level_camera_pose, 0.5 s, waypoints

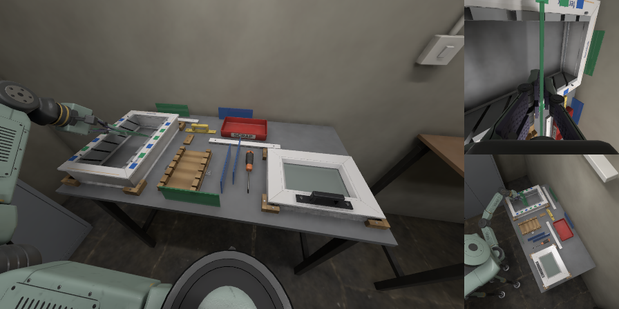R -457 344 489, 20 76 62, 12 -65 75, 4. Base. Head -4 44. Camera 488, 0 70 72, 100 0 0
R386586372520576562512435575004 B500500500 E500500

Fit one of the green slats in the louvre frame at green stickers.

R387593378520576562512435575000 E502498
